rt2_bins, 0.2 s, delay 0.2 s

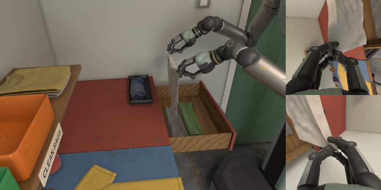R 568 -306 1085, 80 -9 -60, 59 -6 80, 0, tips 0 0 143, 23 -6 142, 0 12 149, -23 -6 142. L 574 -30 1084, 70 -40 -58, -49 32 -81, 0, tips 0 -2 141, 23 5 142, 0 -15 150, -23 5 142. Base. Camera 814 790 1511, -6 -84 -54, -100 9 -3

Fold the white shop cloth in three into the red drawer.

0 129 128 123 128 128 128 255 128 128 128 128 128 128 128 128 128 128 128 128 129 128 123 129 130 131 255 128 128 128 128 128 128 128 128 128 128 128 128 128 128 128
